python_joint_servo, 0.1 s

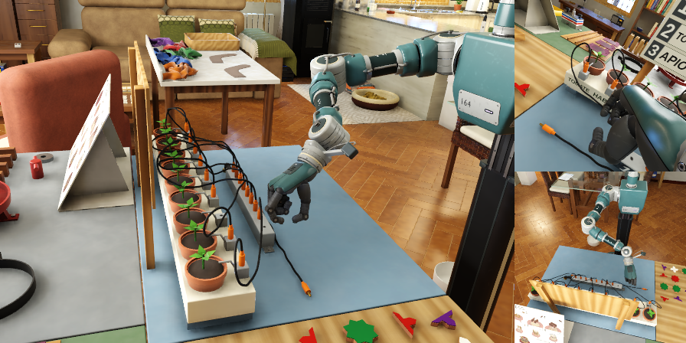R joints 77 20 -96 86 35 -49 87, 641 98 908, 11 30 -95, 98 9 15, 10, tips 18 29 106, 17 65 108, 6 43 74, -10 40 66, -21 40 59. Torso joints 716. Base. Camera 998 841 1414, -32 -85 -42, -94 33 5
arm.servo_j([1.349, 0.353, -1.681, 1.502, 0.615, -0.859, 1.519])
arm.gripper.move(0.010)
arm.move_thumb(0.018, 0.029, 0.106)
arm.move_index(0.017, 0.065, 0.108)
arm.move_middle(0.006, 0.043, 0.074)
arm.move_ring(-0.010, 0.040, 0.066)
arm.move_little(-0.021, 0.040, 0.059)
torso.move(0.716)
base.move(0.000, 0.000, 0.000)

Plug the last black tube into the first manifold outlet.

arm.servo_j([1.269, 0.245, -1.645, 1.396, 0.577, -0.837, 1.634])
arm.move_index(0.018, 0.065, 0.107)
arm.move_middle(0.006, 0.044, 0.074)
arm.move_ring(-0.010, 0.040, 0.067)
arm.move_little(-0.021, 0.040, 0.060)
torso.move(0.714)
